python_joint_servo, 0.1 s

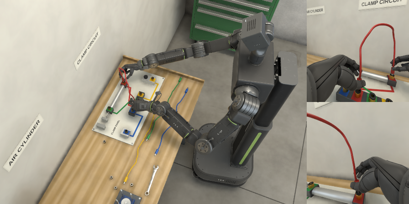R joints 47 12 -43 56 31 -16 59, 740 -35 97, 40 70 -58, 91 -28 29, 19, tips 13 24 105, 20 55 105, 5 55 105, -9 34 55, -18 33 50. L joints 24 24 -32 96 0 -38 86, 639 108 97, 52 -60 -61, -85 -46 -28, 20, tips 13 -23 105, 20 -55 106, 5 -55 105, -9 -34 55, -18 -33 49. Torso joints 799. Base. Camera 344 1001 1600, 11 -51 -85, -98 -18 -1
right.servo_j([0.829, 0.203, -0.754, 0.974, 0.534, -0.287, 1.032])
right.gripper.move(0.019)
right.move_thumb(0.013, 0.024, 0.105)
right.move_index(0.020, 0.055, 0.105)
right.move_middle(0.005, 0.055, 0.105)
right.move_ring(-0.009, 0.034, 0.055)
right.move_little(-0.018, 0.033, 0.050)
left.servo_j([0.419, 0.416, -0.566, 1.671, -0.001, -0.655, 1.498])
left.gripper.move(0.020)
left.move_thumb(0.013, -0.023, 0.105)
left.move_index(0.020, -0.055, 0.106)
left.move_middle(0.005, -0.055, 0.105)
left.move_ring(-0.009, -0.034, 0.055)
left.move_little(-0.018, -0.033, 0.049)
torso.move(0.799)
base.move(0.000, 0.000, 0.000)

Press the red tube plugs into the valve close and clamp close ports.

right.servo_j([0.872, 0.228, -0.821, 0.994, 0.522, -0.336, 0.988])
right.gripper.move(0.018)
right.move_index(0.020, 0.054, 0.105)
left.servo_j([0.466, 0.458, -0.622, 1.681, 0.024, -0.674, 1.426])
left.move_index(0.020, -0.056, 0.106)
left.move_little(-0.017, -0.033, 0.050)
